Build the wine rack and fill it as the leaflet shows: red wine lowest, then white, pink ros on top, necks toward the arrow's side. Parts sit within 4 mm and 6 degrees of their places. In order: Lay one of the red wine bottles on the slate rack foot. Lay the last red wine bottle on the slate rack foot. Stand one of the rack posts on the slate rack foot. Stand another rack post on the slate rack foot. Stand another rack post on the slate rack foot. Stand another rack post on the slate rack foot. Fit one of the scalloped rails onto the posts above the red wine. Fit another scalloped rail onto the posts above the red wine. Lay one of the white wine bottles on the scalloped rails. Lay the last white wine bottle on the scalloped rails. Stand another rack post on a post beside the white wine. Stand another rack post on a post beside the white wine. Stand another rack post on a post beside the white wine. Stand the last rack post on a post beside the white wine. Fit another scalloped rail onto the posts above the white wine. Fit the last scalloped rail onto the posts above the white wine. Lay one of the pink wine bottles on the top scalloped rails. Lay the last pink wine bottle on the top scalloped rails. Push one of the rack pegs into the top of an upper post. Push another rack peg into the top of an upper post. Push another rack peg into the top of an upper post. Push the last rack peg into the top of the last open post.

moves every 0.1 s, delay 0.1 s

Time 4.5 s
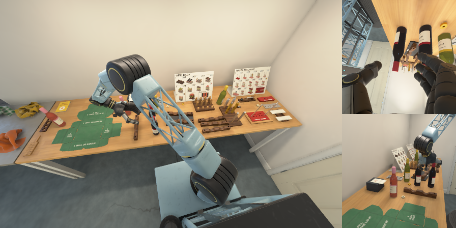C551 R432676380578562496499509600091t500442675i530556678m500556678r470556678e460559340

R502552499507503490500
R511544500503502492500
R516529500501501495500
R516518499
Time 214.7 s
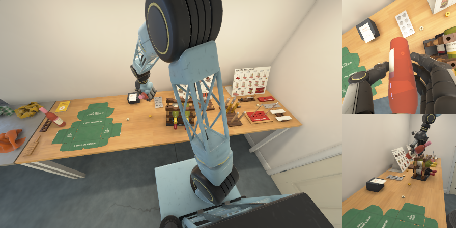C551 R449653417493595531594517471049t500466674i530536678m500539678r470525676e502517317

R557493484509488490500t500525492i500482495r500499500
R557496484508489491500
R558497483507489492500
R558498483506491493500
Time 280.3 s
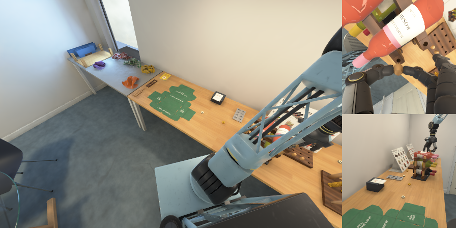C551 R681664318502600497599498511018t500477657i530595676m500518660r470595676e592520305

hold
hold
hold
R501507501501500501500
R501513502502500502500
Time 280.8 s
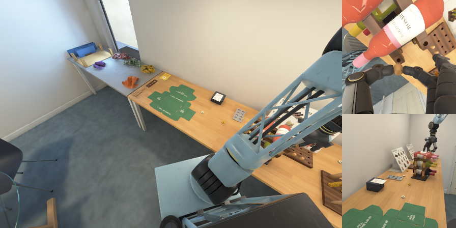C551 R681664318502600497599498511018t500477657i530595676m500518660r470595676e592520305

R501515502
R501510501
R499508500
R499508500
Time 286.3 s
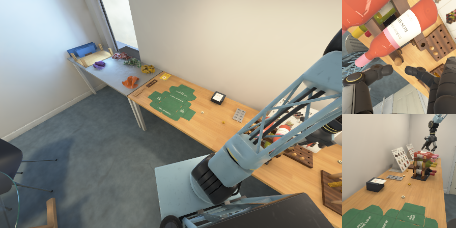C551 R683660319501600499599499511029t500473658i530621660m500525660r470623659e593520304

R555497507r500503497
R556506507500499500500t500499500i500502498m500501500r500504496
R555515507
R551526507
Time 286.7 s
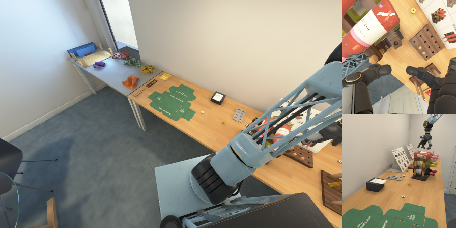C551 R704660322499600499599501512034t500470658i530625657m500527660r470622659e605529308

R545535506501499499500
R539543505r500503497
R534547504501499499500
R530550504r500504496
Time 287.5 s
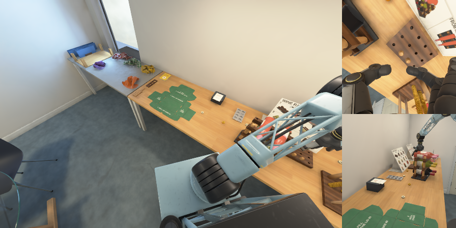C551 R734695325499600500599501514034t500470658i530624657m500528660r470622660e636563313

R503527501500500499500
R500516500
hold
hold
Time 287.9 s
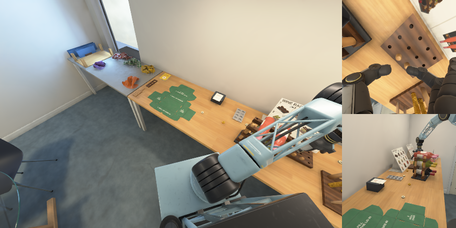C551 R735705326499600500599501514034t500470658i530624657m500528660r470622660e640571314

R500500500
hold
R500505500
R499513499
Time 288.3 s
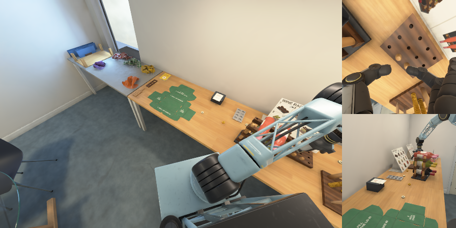C551 R735705326500600500599500514034t500470658i530624657m500528660r470622660e641571314

R499524499
R499531499
R500531500
R499528500
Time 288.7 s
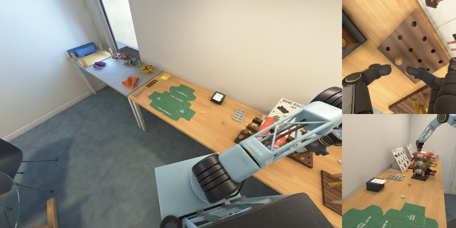C551 R735715326500600500599500514034t500470658i530624657m500528660r470622660e643576315

R500522501
R499516500
R500509500
hold
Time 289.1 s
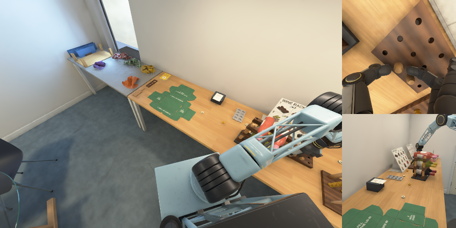C551 R735724326500600500599500514034t500470658i530624657m500528660r470622660e646582315

hold
R499500500
hold
Rt500504500m500497500r500503497
Rt500507500m500493500
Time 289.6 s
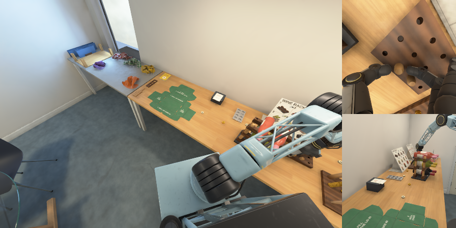C551 R735725326500600500599500514034t500470658i530624657m500528660r470621660e646583315

Rt500510500m500490500
Rt500503498i500498502m500494497r500503498
Rt500498500i500500499m500499500r500504496
Rt500502498i500498502m500492496r500502498
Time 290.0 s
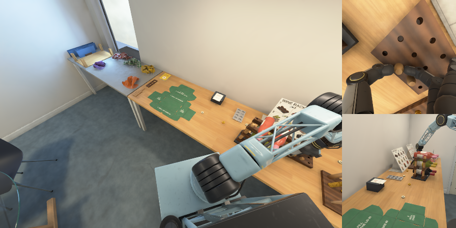C551 R735725326500600500599500514021t500476658i530624658m500521659r470622660e646583315

Rt500509495i500495504m500482491r500496503
Rt500517491i500492506m500474485r500492506
Rt500516491i500492506
Ri500492506m500476487r500492506
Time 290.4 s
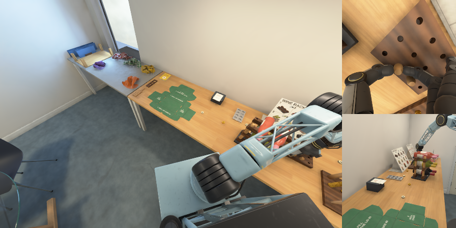C551 R735725326500600500599500514018t500477656i530618663m500518658r470618662e646583315

Rt500514493i500492505m500476487r500492505
Rt500513494i500492505m500477488r500492505
Rt500512495i500492505m500478489r500492505
R499496500t500511496i500492505m500480490r500492505
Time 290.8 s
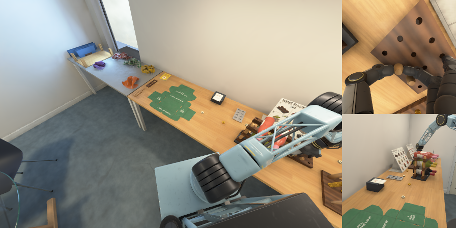C551 R735724326501600500599499514017t500477656i530612667m500518659r470611667e646582315

R499487500t500510496i500492505m500482491r500492505
R500475500t500509496i500492505m500483491r500492505
R500463500500499500500i500492504m500484492r500492504
R500454500t500508496i500492504m500485492r500492504
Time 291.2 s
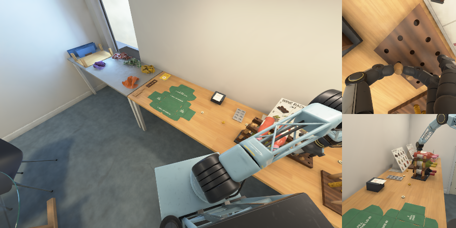C551 R735717326500600500599500514018t500477657i530603672m500518660r470603672e644579315

R500447500500498500500i500492504r500493503
R500443500500497501500m500486493r500496502
R500442500500496501500
R500442500500496501500t500508497
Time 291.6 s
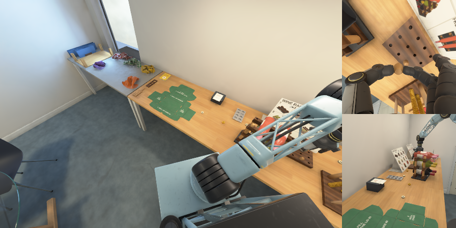C551 R735696326501600500598499518018t500477657i530595676m500518660r470595676e638567313

R499443501500496500500
R496443502500496500500
R491444505499495500500
R484447510499495501500
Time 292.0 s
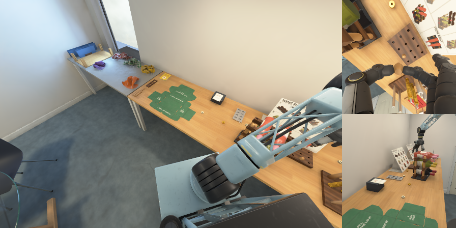C551 R734672326501600500597499523018t500477657i530594676m500518660r470595676e631555311

R475452516500496501500
R468459521500496500500
R461467525500496500500
R456477528499495501500
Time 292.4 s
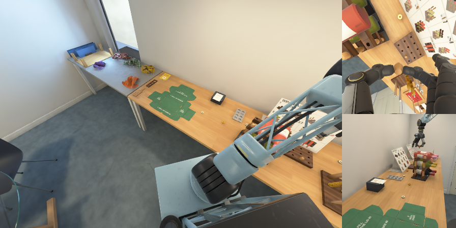C551 R723654333502600500595498530018t500477657i530594676m500518660r470595676e620542311

R453486530499495501500
R452492530500496501500
R451496531500496500500
R451499531500496500500
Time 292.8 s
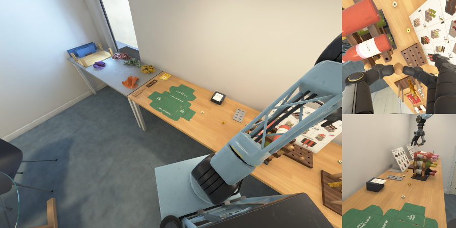C551 R704648345501600500593499535018t500477657i530594676m500518660r470595676e605531313

R451500531500496501500e473484502
R452500531500496501500e475486501
R452499530500495501500
R451500531500495500500
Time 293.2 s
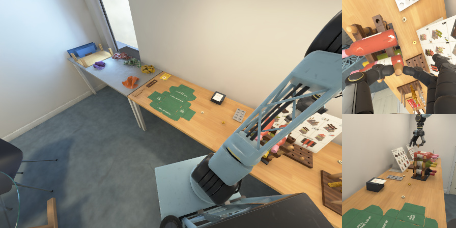C551 R684648358502600500591498541018t500477657i530594676m500518660r470595676e593524315

R451499531500496500500
R452503530500496501500
R454508529500497501500
R465518523500497500500
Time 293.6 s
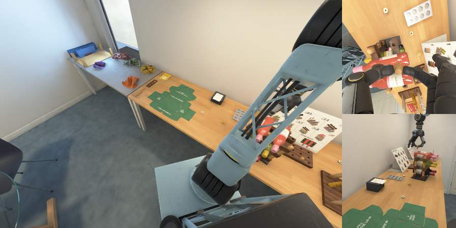C551 R664649370501600500588499547018t500477657i530594676m500518660r470595676e582520316

R482530511
R496534502
R502528499
R501516500
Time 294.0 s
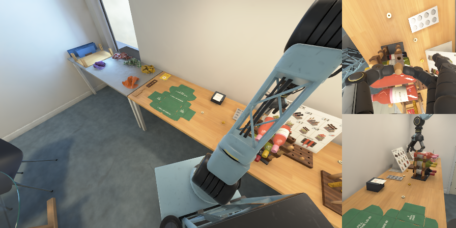C551 R657661375502600500588499548018t500477657i530594676m500518660r470595676e581521320

hold
hold
hold
hold
hold
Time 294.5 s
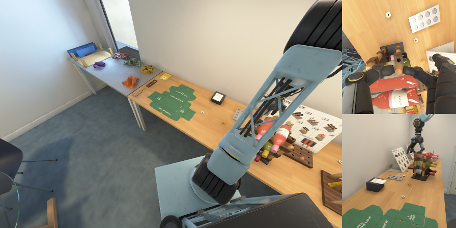C551 R658663375502600500588499548018t500477657i530594676m500518660r470595676e583523322

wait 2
R500507500499500501500
R501514501499500502500
R501516501
R501512501
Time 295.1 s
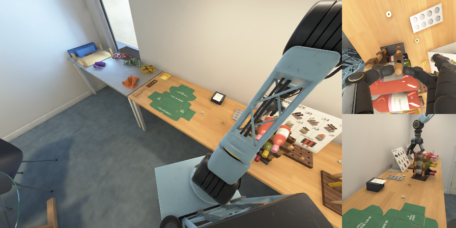C551 R658667375500600499588501548018t500477657i530594676m500518660r470595676e584524323

R499509500
R499508500
R500506500
hold
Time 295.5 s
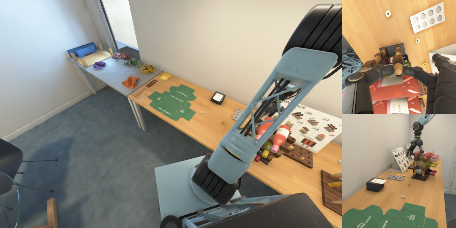C551 R658670375500600499588500548018t500477657i530594676m500518659r470595676e586526325

Rm500485492
Rm500484492
Rt500507497m500488494
R500500499t500502499m500496498
R500499499t500499500m500500501
hold
Rt500499500m500501500
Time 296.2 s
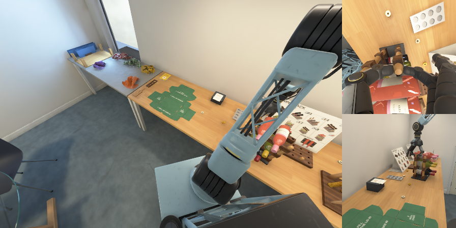C551 R658670375500600499588500548020t500476657i530594676m500519660r470595676e586526325

Rt500499500
R499499500t500497500m500503499
R499491500t500497500
R499484500
R500481501t500499500i500504498m500502500r500504498
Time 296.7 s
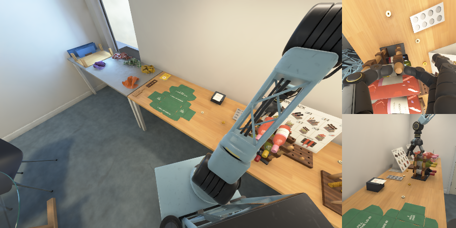C551 R658668375500600499588500548026t500473657i530594676m500522660r470595676e585525324

R500485501t500501500i500516492m500502500r500515492
R500491501i500520489r500517491
Rt500501501i500519488r500521487
Ri500514489r500516488
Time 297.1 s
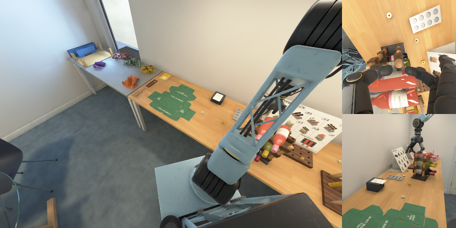C551 R658663375500600499588500548027t500473657i530610668m500524660r470609669e583523322

Ri500511491r500512491
Rt500502500i500509493m500499500r500508494
Rt500505500m500496500
R500501500
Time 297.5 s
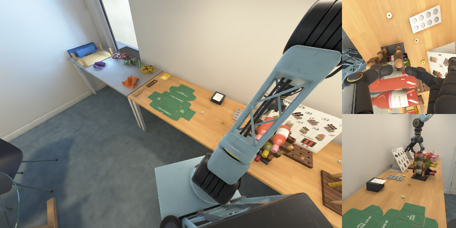C551 R658663375500600499588500548026t500474658i530624657m500524660r470625657e583523323

Rt500504500m500496500
R500501500t500503500m500496500
R500501500t500503500m500496500
Rt500503500m500496501
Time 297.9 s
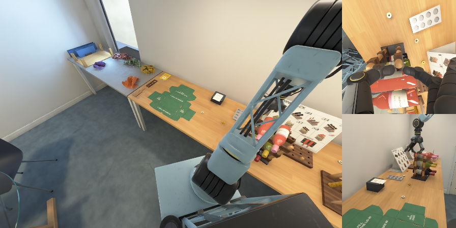C551 R658663375500600499588500548017t500478658i530625657m500519660r470623658e583523323

R500502500t500504500m500496501
Rt500504500m500495500
R499501500t500504500m500495500
R499502500t500504500m500495500
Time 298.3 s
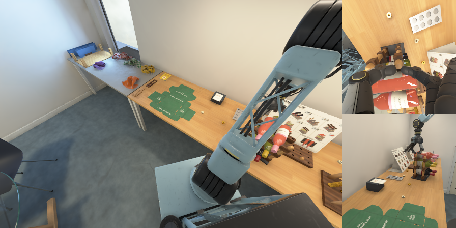C551 R658664375500600499588500548008t500482658i530625657m500514660r470623659e584524323

R500507500t500504500m500495500
R500512500t500504500m500495500
R500515500t500505500
R500518499
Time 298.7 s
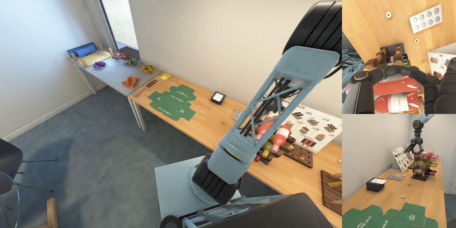C551 R658667376500600499588500548000t500487658i530625657m500508660r470623659e584525324

R500518500t500504500
R499520500t500501499i500499501m500495498r500501499
Rt500507496i500496504m500485492r500498502
R499519499t500513493i500492507m500476486r500494505
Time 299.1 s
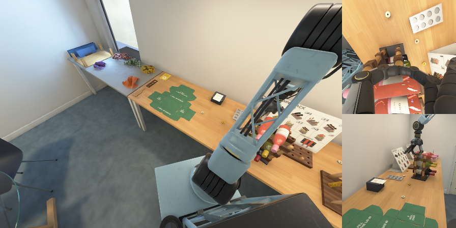C551 R658669376501600500588499548000t500489654i530625657m500508656r470623659e586526326

Rt500514494i500491508m500476487r500491507
R500516499i500492507r500491507
Ri500491507r500494505
Ri500493505r500497502
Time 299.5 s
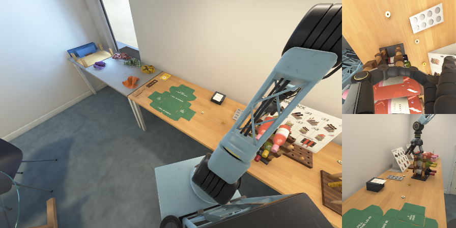C551 R658669376501600500588499548000t500489653i530615665m500506654r470611669e586526326

Rt500497505i500511491m500502506r500515488
R500514499t500494505i500510492m500509506r500511491
R500505499t500490505m500512506
R500495500t500488505i500505496m500517506r500506495
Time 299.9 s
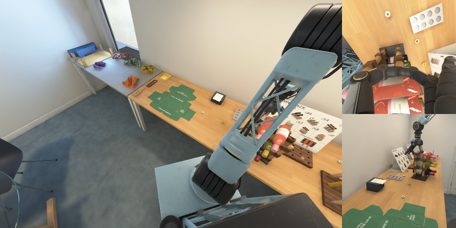C551 R658669376501600500588500548000t500488653i530618663m500507654r470619662e586526325

R500484500500500501500t500482507i500505496m500523507
R502476499t500482504m500523504
R518477494500501500500t500490501i500505496m500509501
R536484490500503500500t500497499m500501499
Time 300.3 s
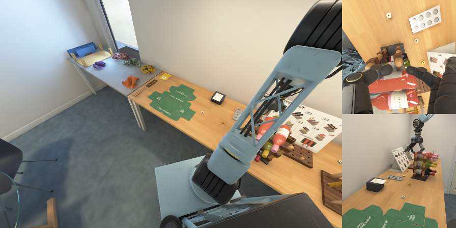C551 R659662375500600500588500548037t500471659i530622659m500531661r470625657e584524323

R550493486500507500500m500496499
R556498484500510500500i500502498e531516502
R556500484500512500500e533519503
R556501484500514500500e532521503
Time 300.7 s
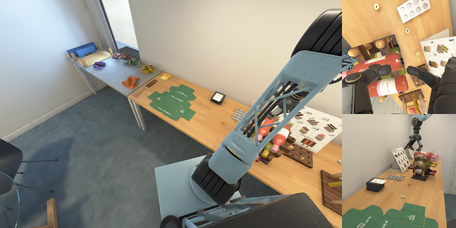C551 R679659370499600500592501539035t500470658i530623659m500529660r470625657e592527322

R555501481500514499500m500499500
R553500478500514499500
R549500471500513499500
R543502463500513499500
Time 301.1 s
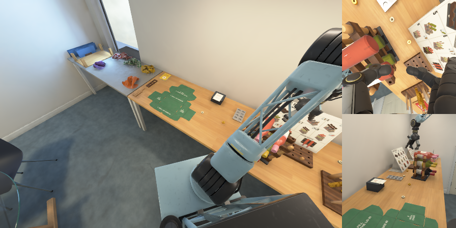C551 R701659361499600499598501519035t500470658i530623659m500528660r470625657e605536323

R531506455500514499500
R522512451501514499500
R521522455500513499500
R528530461500513499500
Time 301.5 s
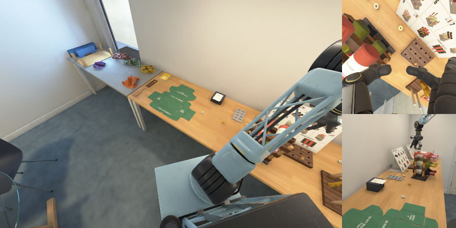C551 R714663343500600500600500500034t500470658i530623659m500528660r470625657e614540319

R533536469500514500500
R535538471500514500500
R535538473500513499500
R536538475500513499500
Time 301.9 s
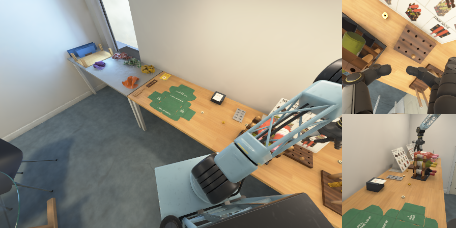C551 R727677330499600500598501481034t500470658i530623659m500528660r470625657e625551317

R536539476500513499500
R535539477500511499500
R527539483500507499500
R519536488500504499500
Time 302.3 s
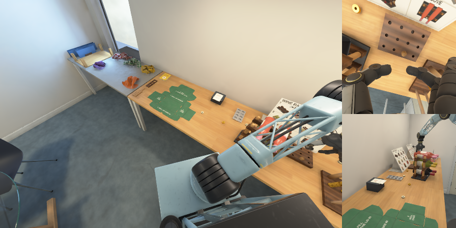C551 R742693320499600500593501464034t500470658i530623659m500528660r470625657e639568314

R509529495
R503520498
R499510501
R499504501
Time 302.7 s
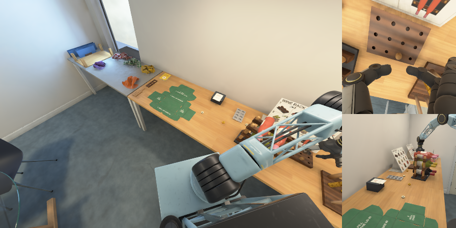C551 R745704318499600500593501462034t500470658i530623659m500528660r470625657e645578313

hold
hold
R499509500
R499520501
R500530501500499499500
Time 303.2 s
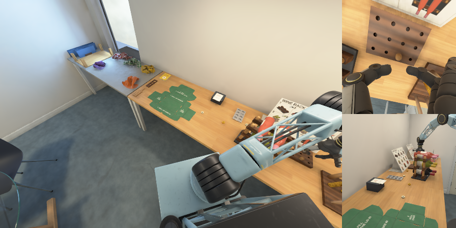C551 R745705318500600500593500463034t500470658i530623659m500528660r470625657e645579313

R501532501
R499531500
R500527500
R500520500
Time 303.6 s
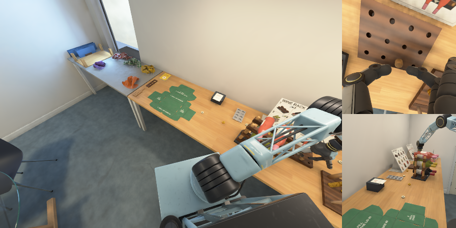C551 R745718319500600500593500463034t500470658i530623659m500528660r470625657e648586314

R500513499
R499507499
hold
hold
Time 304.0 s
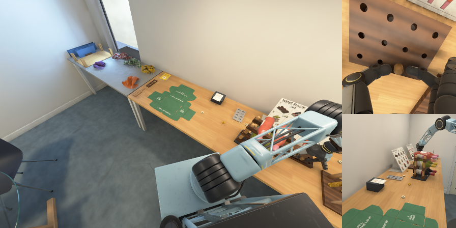C551 R745725318500600500593499463034t500470658i530623659m500528660r470625657e649591314

hold
hold
Rt500501500i500502498m500498500
Rt500505500m500494500
Rt500508500
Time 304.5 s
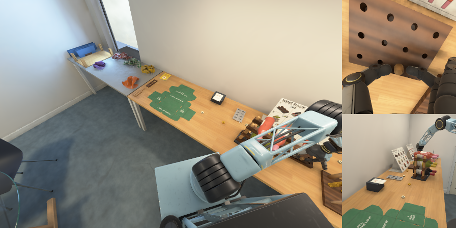C551 R745725318501600500593499463033t500470658i530623659m500527660r470625657e649590314

Rt500510500m500495500
Rt500503500m500495500
Rt500502500m500495500
Rt500502497i500501499m500490495r500498501
